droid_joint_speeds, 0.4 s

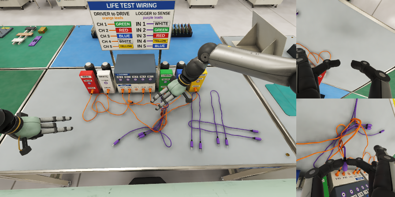R joints 83 41 -95 93 -62 14 21, 535 -108 118, -8 45 -89, -52 74 42, 5, tips 0 -14 129, 23 78 145, 0 9 131, -23 78 145. L joints 109 98 -115 134 -76 -12 56, 361 417 153, 22 -3 -97, -34 93 -11, 24, tips 0 22 129, 23 -100 131, 0 -20 130, -23 -103 129. Torso joints 774. Base. Head -2 53. Camera 128 -2 692, 60 -2 -80, -3 -100 0

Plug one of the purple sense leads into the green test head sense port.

[-0.19, 0.03, 0.17, -0.10, 0.21, -0.45, 0.81, 1.00, 0.000, 0.000, 0.000, 0.000, 0.000, 0.000, 0.000, 0.000, 0.000, 0.000, 0.000, 0.000, 0.00, -0.01, 0.00, -0.01, 0.00, 0.00, 0.00, 0.81, 0.000, 0.000, 0.000, 0.000, 0.000, 0.000, 0.000, 0.000, 0.000, 0.000, 0.000, 0.000, 0.000, 0.000, 0.000, 0.000, 0.00, 0.00]
